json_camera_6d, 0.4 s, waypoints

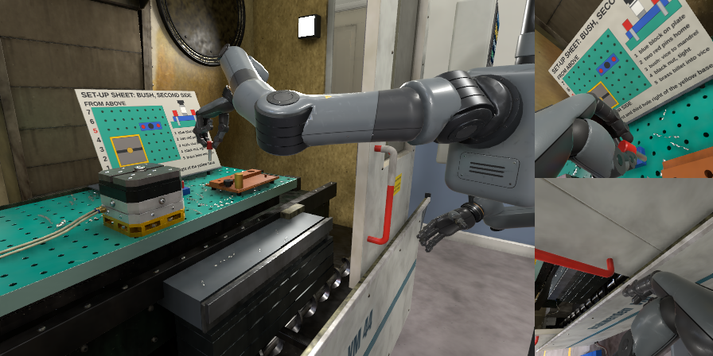R 499 157 893, -57 28 -78, -65 43 63, 96, tips 17 -13 122, 29 106 123, 6 107 125, -18 107 121. L -163 -101 896, -15 97 18, 94 20 -29, 10, tips 17 -33 123, 25 -60 124, 6 -59 124, -13 -41 57. Base. Camera 1216, -1 -97 -25
{"right": {"position": [0.499, 0.157, 0.893], "rotation": [-0.507, -0.860, 0.057, -0.651, 0.425, 0.629], "gripper": 0.096, "thumb": [0.017, -0.013, 0.122], "index": [0.029, 0.106, 0.123], "middle": [0.006, 0.107, 0.125], "ring": [-0.018, 0.107, 0.121]}, "left": {"position": [-0.163, -0.101, 0.896], "rotation": [0.314, -0.123, 0.941, 0.937, 0.200, -0.286], "gripper": 0.010, "thumb": [0.017, -0.033, 0.123], "index": [0.025, -0.060, 0.124], "middle": [0.006, -0.059, 0.124], "ring": [-0.013, -0.041, 0.057]}, "base": [0.000, 0.000, 0.000]}

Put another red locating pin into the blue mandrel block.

{"right": {"position": [0.499, 0.157, 0.893], "rotation": [-0.506, -0.861, 0.055, -0.652, 0.423, 0.630], "gripper": 0.096, "thumb": [0.017, -0.013, 0.122], "index": [0.029, 0.106, 0.124], "middle": [0.006, 0.107, 0.125], "ring": [-0.018, 0.107, 0.121]}, "left": {"position": [-0.242, -0.087, 0.839], "rotation": [0.314, -0.124, 0.941, 0.937, 0.200, -0.286], "gripper": 0.000, "thumb": [0.018, -0.046, 0.119], "index": [0.024, -0.053, 0.122], "middle": [0.006, -0.053, 0.121], "ring": [-0.013, -0.042, 0.056]}, "base": [0.000, 0.000, 0.000]}
